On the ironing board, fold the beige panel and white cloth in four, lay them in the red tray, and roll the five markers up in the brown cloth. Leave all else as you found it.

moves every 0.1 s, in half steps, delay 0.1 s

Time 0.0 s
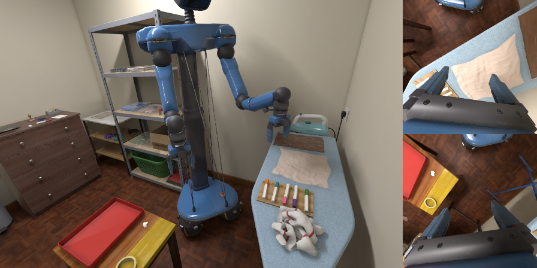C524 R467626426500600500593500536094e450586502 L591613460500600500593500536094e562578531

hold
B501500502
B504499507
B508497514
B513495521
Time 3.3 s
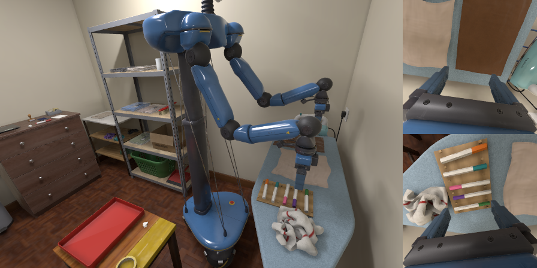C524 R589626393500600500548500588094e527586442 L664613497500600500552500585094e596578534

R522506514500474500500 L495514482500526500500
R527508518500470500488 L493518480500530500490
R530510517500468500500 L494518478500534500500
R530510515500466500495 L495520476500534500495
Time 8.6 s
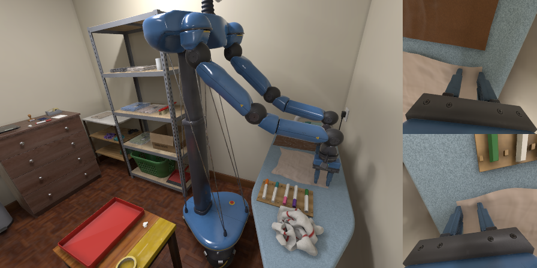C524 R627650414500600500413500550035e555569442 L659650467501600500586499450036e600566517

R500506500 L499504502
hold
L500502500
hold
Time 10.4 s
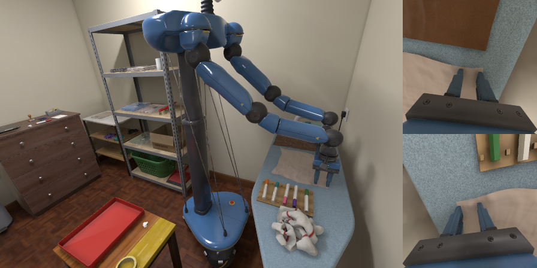C524 R627651414500600500413500550032e556567442 L659651467500600500586500450032e601565516

R500506500 L501506498
hold
R500508500
L500506500
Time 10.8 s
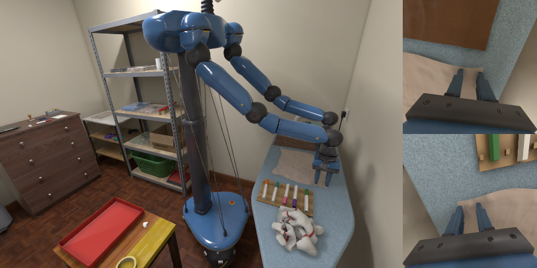C524 R627651414500600500413500550030e556568442 L659651467500600500586500450032e601565516

hold
hold
hold
R500506500
hold
R500508500
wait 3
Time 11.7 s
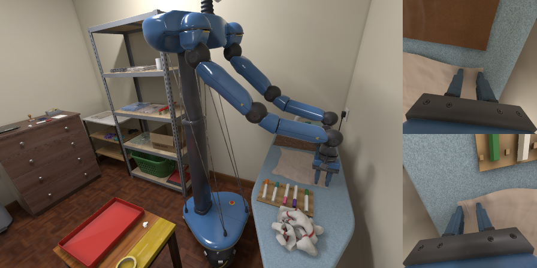C524 R627651414500600500413500550030e556568442 L659651467501600500586499450032e601565516

R500506500500500500495 L500508500500500500493
hold
R500508500 L500506500
hold
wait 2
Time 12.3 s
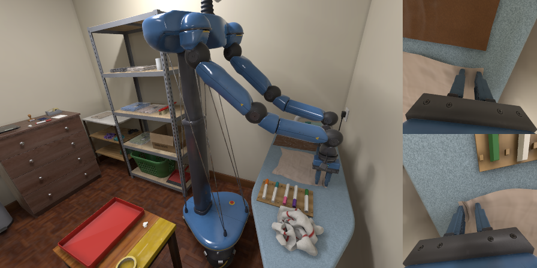C524 R627651414500600500413500550026e556568442 L658651467500600500586500450025e601565516

R500508500500500500495 L503506499500500500497
L503508499500500500497
R501508498500500500495 L503506499500500500494
hold
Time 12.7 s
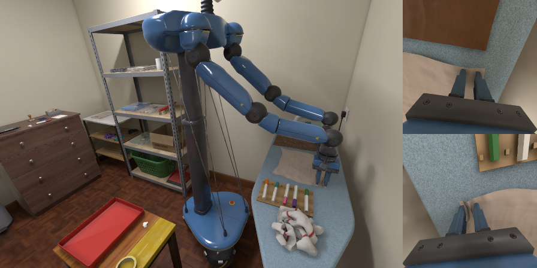C524 R627651414500600500413500550021e556568442 L659651467500600500586500450022e602565516

R501508498500500500496 L502506501500500500496
hold
R500508500500500500496 L500506500500500500496
hold
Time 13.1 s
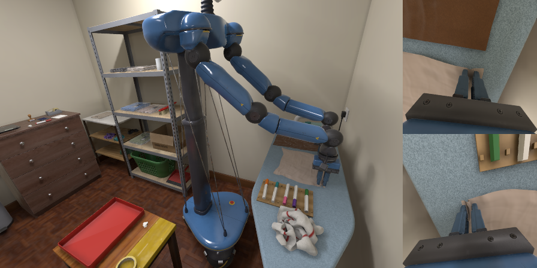C524 R627651414500600500413500550013e556568442 L659651467500600500586500450013e602565516

R500508500500500500497 L500508500500500500497
hold
R500506500
L500506500
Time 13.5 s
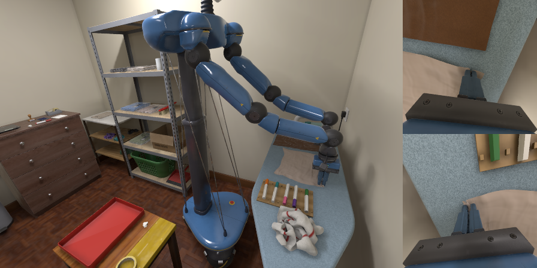C524 R627651414500600500413500550007e556568442 L659651467500600500586499450002e601565516

R500508500
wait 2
L500508500
hold
R500506500
